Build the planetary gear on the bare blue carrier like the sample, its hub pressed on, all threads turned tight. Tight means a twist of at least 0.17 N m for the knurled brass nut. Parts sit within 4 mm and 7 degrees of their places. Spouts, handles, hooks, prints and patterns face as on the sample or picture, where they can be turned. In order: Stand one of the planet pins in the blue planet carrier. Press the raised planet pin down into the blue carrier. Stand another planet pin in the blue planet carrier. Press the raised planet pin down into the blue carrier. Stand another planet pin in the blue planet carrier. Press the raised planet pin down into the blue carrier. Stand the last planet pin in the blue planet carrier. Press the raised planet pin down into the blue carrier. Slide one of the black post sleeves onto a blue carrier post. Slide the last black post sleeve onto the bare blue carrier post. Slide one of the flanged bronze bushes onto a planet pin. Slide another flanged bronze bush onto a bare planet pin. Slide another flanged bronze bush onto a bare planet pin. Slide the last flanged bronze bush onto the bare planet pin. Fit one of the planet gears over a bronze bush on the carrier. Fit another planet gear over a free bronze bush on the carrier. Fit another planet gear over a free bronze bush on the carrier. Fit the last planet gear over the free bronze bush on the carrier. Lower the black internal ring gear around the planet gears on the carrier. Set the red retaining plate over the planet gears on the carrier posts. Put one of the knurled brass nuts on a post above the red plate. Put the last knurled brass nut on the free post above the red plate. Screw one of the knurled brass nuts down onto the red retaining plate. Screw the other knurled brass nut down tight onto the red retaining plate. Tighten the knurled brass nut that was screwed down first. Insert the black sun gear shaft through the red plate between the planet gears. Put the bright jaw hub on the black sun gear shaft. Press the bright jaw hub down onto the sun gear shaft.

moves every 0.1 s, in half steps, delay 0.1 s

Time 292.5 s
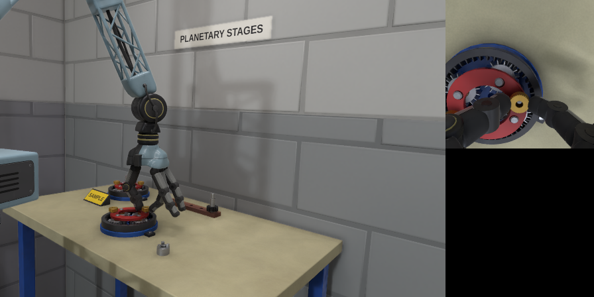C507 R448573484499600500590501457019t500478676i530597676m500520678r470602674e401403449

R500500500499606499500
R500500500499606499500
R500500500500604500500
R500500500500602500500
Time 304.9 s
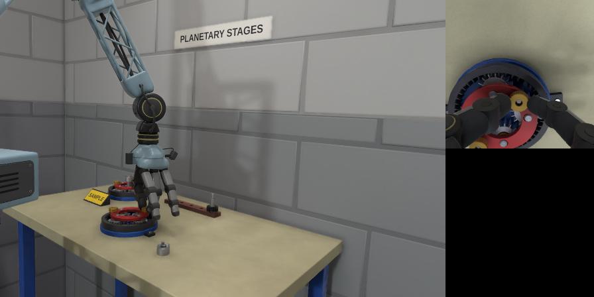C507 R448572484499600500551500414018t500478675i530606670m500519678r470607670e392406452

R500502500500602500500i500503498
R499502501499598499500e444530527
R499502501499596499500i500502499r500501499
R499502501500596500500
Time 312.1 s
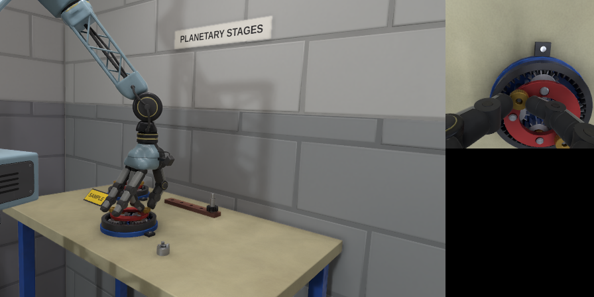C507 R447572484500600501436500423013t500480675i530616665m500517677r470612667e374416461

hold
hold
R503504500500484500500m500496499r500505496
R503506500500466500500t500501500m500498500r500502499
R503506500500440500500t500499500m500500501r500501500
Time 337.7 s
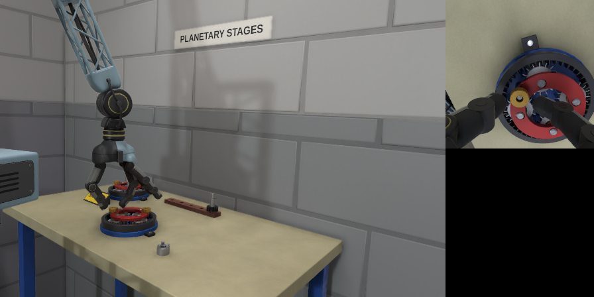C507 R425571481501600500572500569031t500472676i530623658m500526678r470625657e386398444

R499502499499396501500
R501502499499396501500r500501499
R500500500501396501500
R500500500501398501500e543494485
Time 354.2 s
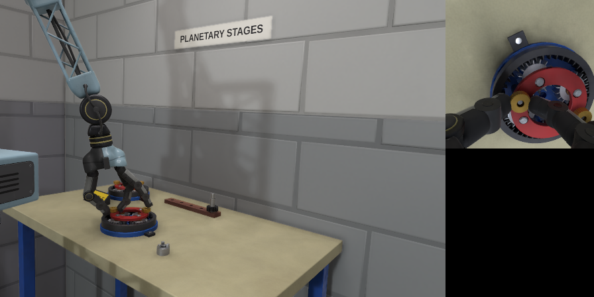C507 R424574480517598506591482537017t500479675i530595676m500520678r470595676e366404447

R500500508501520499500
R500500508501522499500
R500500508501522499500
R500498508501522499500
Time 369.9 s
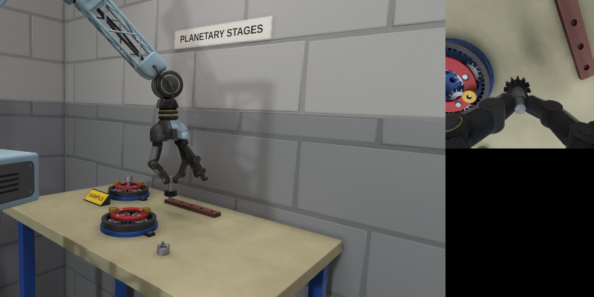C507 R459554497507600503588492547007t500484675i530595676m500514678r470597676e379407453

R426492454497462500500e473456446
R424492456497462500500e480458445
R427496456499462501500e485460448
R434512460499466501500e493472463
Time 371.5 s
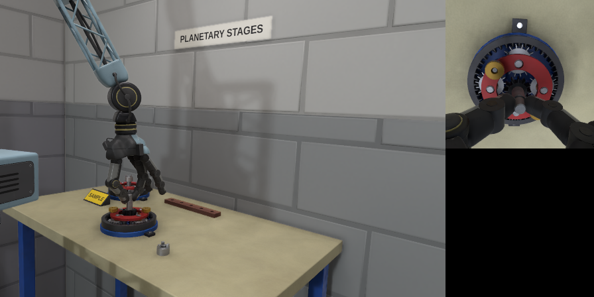C507 R436566483506600503561493579007t500484675i530595676m500514678r470597676e378400445

R501506499
R500508500
R500508500
R500508500
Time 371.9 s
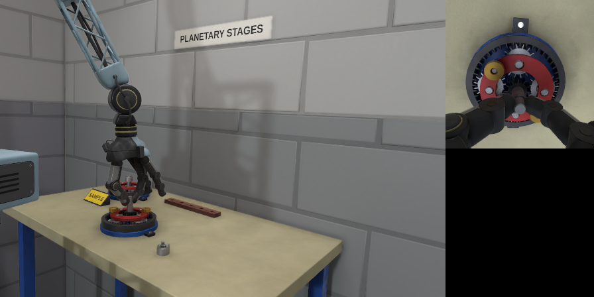C507 R436568483506600503560494580007t500484675i530595676m500514678r470597676e379401446

R500508500
R500508500
R500508500
R500508500
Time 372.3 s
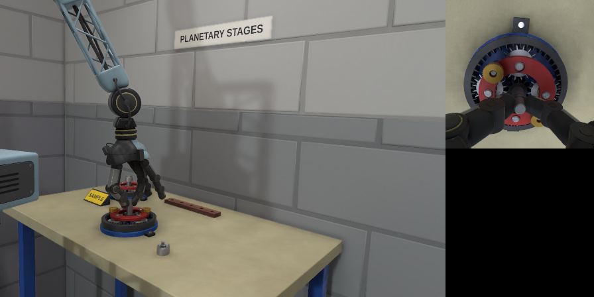C507 R436570483506600503560494579007t500484675i530595676m500514678r470597676e380402448

R500506500
R500504500
hold
hold
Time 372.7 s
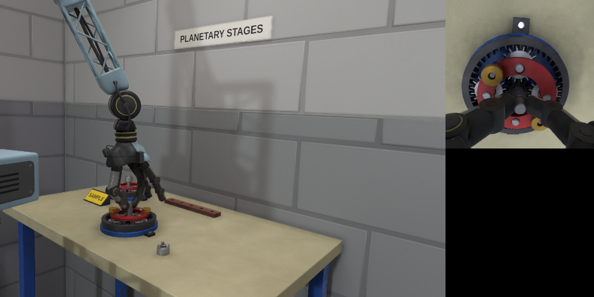C507 R436571483506600504560493580007t500484675i530595676m500514678r470597676e381403448

hold
R501500499t500517493m500473487
Rt500506498m500490497
R499498499t500499500m500500501
Rm500501500
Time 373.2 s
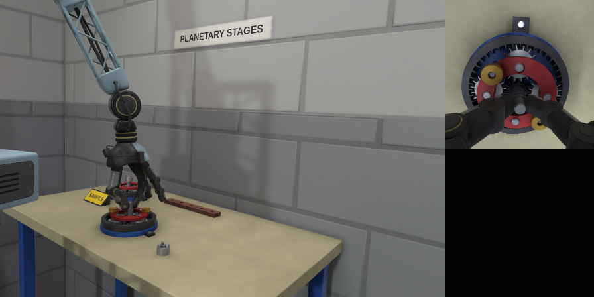C507 R436571483506600504560493579009t500483676i530595676m500515679r470597676e381403448

R500500500t500499499
Rm500500499
Rt500498500m500502499
Rt500494500i500510495m500506499r500509495
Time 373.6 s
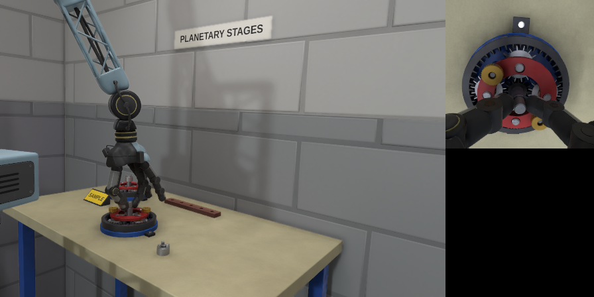C507 R436571483506600504560494579012t500481675i530595676m500516678r470597676e381403448

Rt500494500i500519490r500516490
R500492500t500496500i500522486m500504500r500520487
R500476500t500499500r500516489
R508460488500496500500t500497500m500503500r500512491e487478471
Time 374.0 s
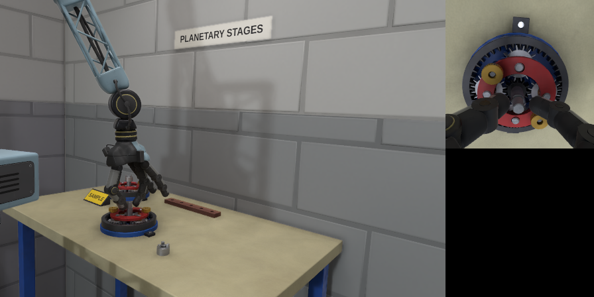C507 R436569483506600504560494579022t500476676i530614666m500521678r470616664e380401447

R524448467500486500500t500494500i500506495m500507500r500508494e506464454
R543456444500478503500t500491500m500509500e527464453
R557480429500472503500e541480473
R560506423499470501500i500506495r500501499e544496498
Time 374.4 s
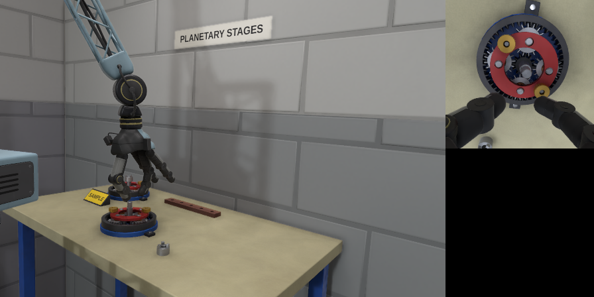C507 R444561472504600505548494587038t500469676i530616664m500530678r470624657e385395438

R560520423499470501500e545508513
R558524422499472501500e546518520
R557528423499472501500i500505496e547524527
R557532426499472501500i500505496e549530536
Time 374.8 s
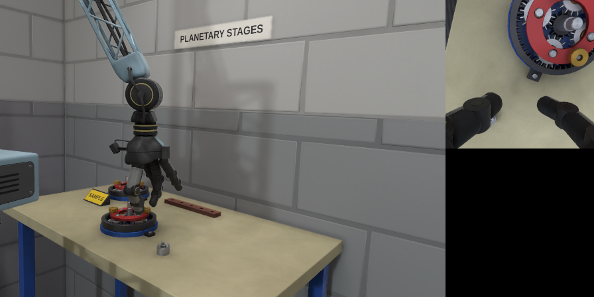C507 R455565458502600505531494595041t500467676i530618663m500531678r470625657e392396440

R553538430497472503500i500505496e561534534
R551540434499474501500i500504496e577528519
R539536451499480501500e576518503
R523528468500488500500i500503497e560510494
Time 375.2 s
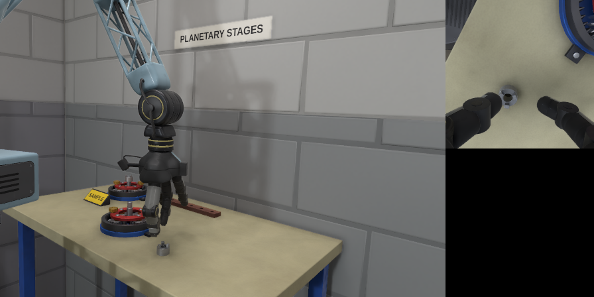C507 R466573444500600505512495599041t500467676i530622659m500531678r470625657e406402446

R510516488i500505496e534504493
R502506496e513502496
Ri500502498e501500499
hold
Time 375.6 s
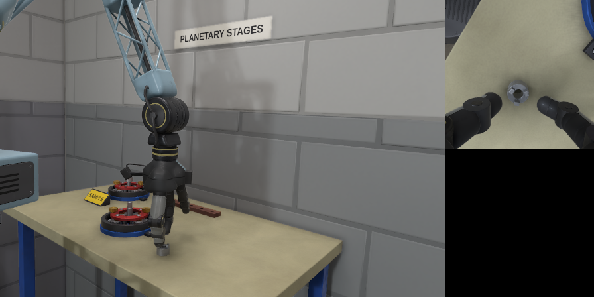C507 R468576441500600505509495599041t500467676i530625657m500531678r470625657e415404445

R500500500
R500510500
R501526499499500499500
R501534499
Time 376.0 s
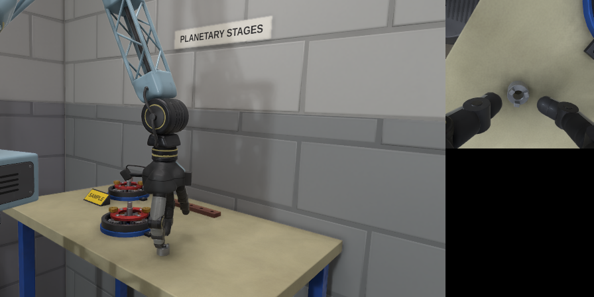C507 R468578441500600504509496599041t500467676i530624657m500531678r470625657e417405446

R500532500
R500522500t500504500m500497500
R500512500t500505500m500496500
R500506500
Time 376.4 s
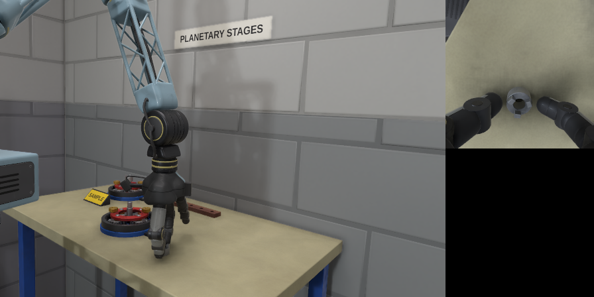C507 R468584441501600504509496600036t500469676i530624657m500529678r470625657e421409448

Rt500505500m500496500
Rt500505500m500496500
Rm500496500
Rt500505500m500496500
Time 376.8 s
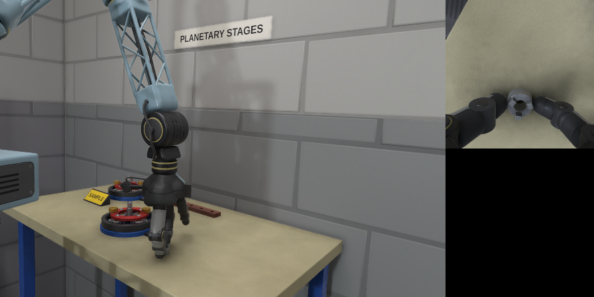C507 R468584441501600504509496600028t500474676i530624657m500525678r470625657e421409448

Rt500503499m500495499r500499501
Rt500508497i500494505m500487495r500495505
Rt500513495i500493506m500478492r500493506
Rt500514494i500492506m500478491r500492507
R499490501t500515495i500492506m500478492r500491507
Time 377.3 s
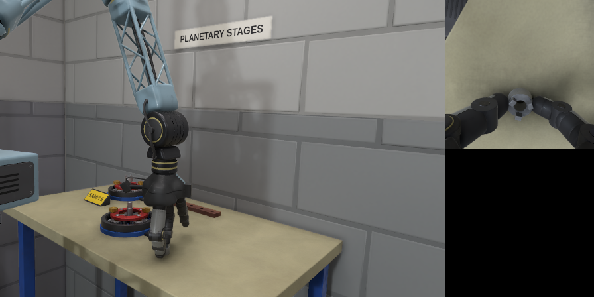C507 R468584441501600504509496600024t500476675i530618662m500523677r470617664e421409448

R497474503i500492506m500478492r500493505
R485458519500506500500i500492505r500494504e460468480
R466448542500514500500i500492505r500495503e446454465
R452446560501518499500i500492505r500495503e438452462
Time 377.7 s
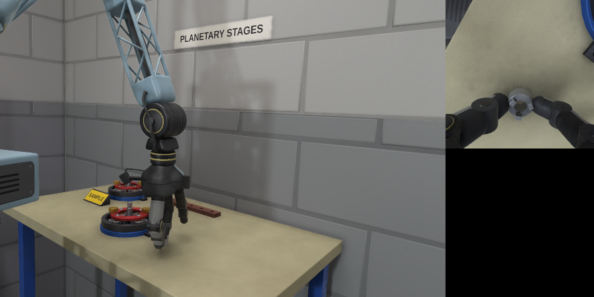C507 R465576446501600504514496599024t500476675i530608669m500523677r470609670e414402444

R446448568501520499500i500492505r500495503e435458465
R445454573501522499500i500492505r500494503e435466470
R443458577501524499500e437474476
R440462577501524499500i500496502r500496502e441480481
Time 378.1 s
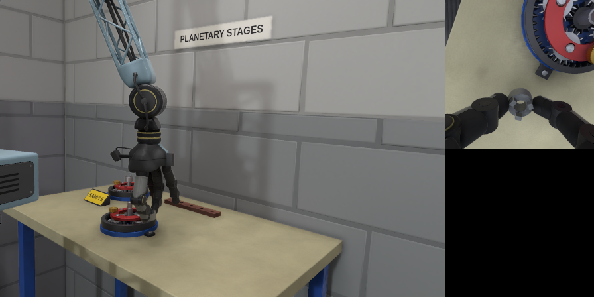C507 R455567458503600505527495596024t500476675i530600674m500523677r470603673e403396438

R439468578501526499500i500499500r500495502e445486485
R440476580501526499500e449492492
R443488574501524499500i500499500r500496502
R452502560503520500500i500497501r500497501
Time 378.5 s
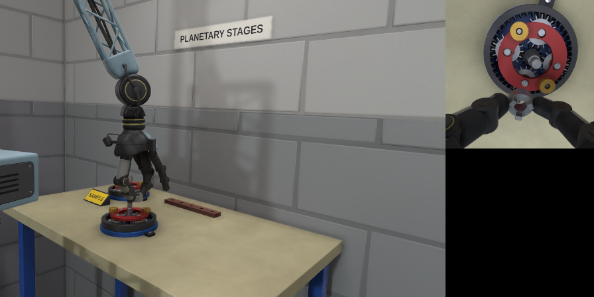C507 R440561477505600505546494589024t500476675i530597675m500523677r470597675e388394436

R470514538503512500500
R488518516
R498514504500502500500
hold
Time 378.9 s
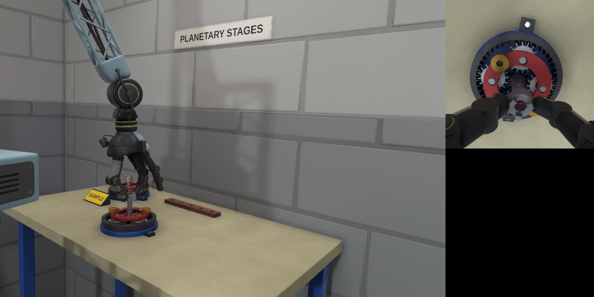C507 R436564482506600505551493586024t500476675i530595676m500523677r470594676e385396440

hold
hold
hold
hold
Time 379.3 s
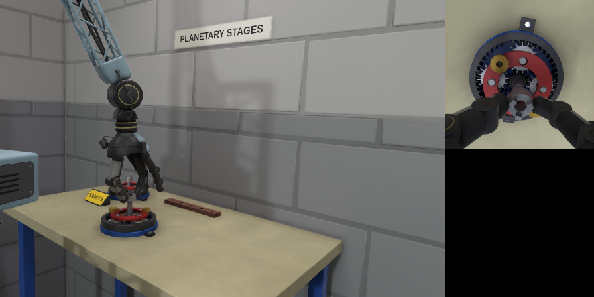C507 R436564482506600505551493586024t500476675i530595676m500523677r470594676e385396441

R499500501500498503500t500521491i500501499m500467485r500502499
R499502501498494507500t500527488i500501500m500459479r500501500
R501506501497494508500m500459479
R501508501t500527488i500499500
R499510501r500499500
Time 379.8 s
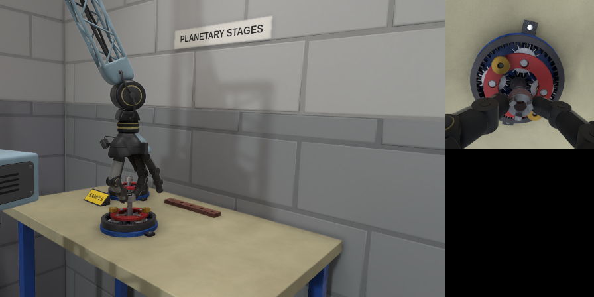C507 R436565482502600504548496587023t500477675i530596676m500523677r470596676e387397441

R500508500
R500510500
R500510500
R500510500
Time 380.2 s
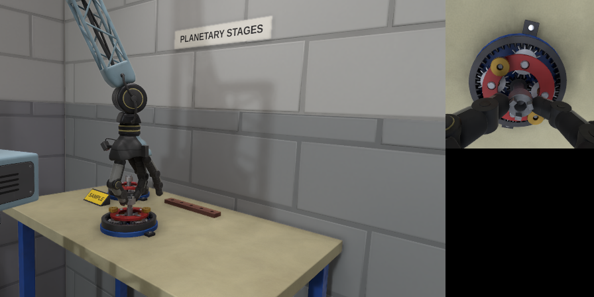C507 R436567482501600503548496587023t500477675i530594676m500523677r470595676e389398443

R500508500
R500508500
R500508500
R500508500
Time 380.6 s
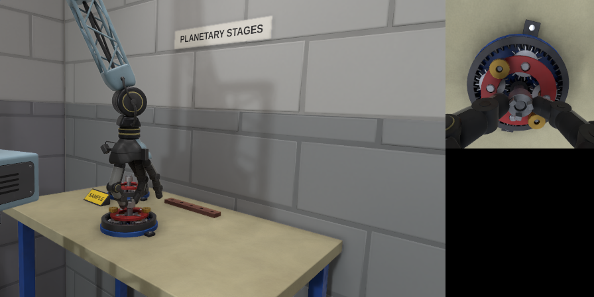C507 R436569482501600503548497587023t500477675i530594676m500523677r470595676e390399444

R500508500
R500508500
hold
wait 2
R500514500
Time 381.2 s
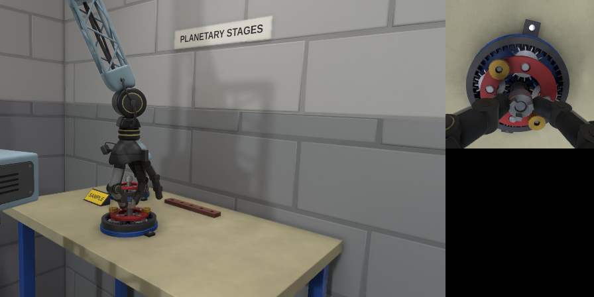C507 R436569482501600504548496587023t500477675i530594676m500523677r470595676e390399444

R500518500
R500522500
R499522499
hold
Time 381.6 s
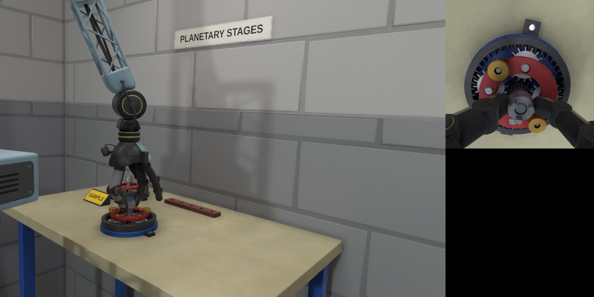C507 R436571483501600504548496587023t500477675i530594676m500523677r470595676e391400445

hold
R500512500
hold
R500510500
R499502499
R499494499
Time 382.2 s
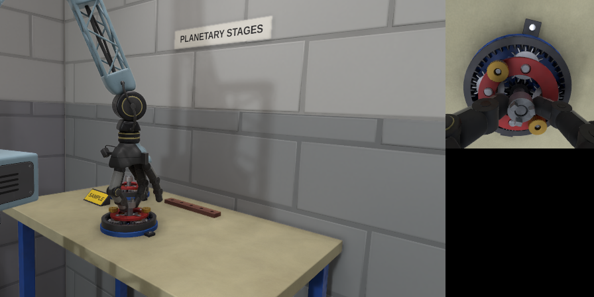C507 R436572483501600504548496587023t500477675i530594676m500523677r470595676e391400445

R501494499
R501496499
R500498500
hold
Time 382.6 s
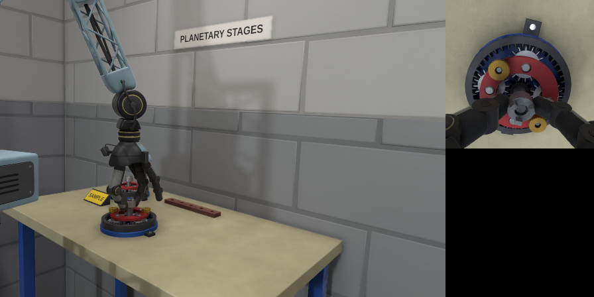C507 R436571482501600503548496587023t500477675i530594676m500523677r470595676e391400445

hold
R500498500
R500496500
hold
hold
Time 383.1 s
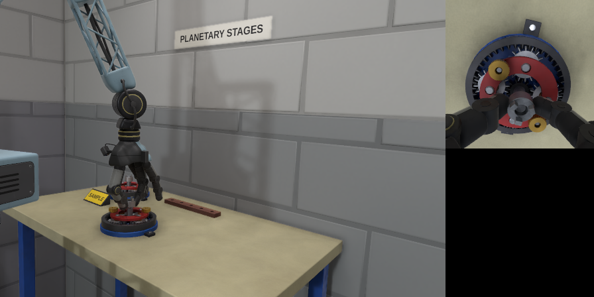C507 R436570482501600503548496587023t500477675i530594676m500523677r470595676e390400445

hold
R500502500
R500504500t500520492m500467485
Rt500507498m500488497
Rt500499500m500500501
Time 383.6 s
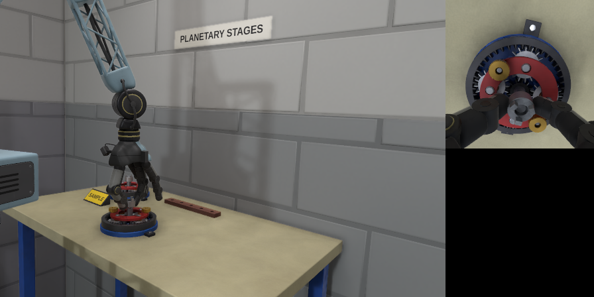C507 R436571482501600503548496587023t500477675i530594676m500523677r470595676e391400445

R501496499m500501500
R500492500
R499480501500506500500t500500499m500500499
R497468503501516499500t500498499i500502499m500501499r500502499
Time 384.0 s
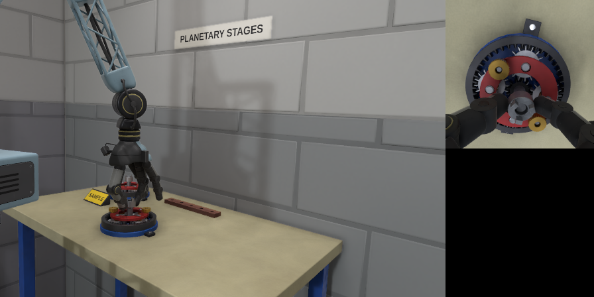C507 R436570482501600503549496587028t500475675i530594676m500526678r470595676e390399444

R496462504503522497500
R496464504503524497500t500498500
R497478503501516499500t500498501i500510495r500510495
Rt500498501i500519490r500519490
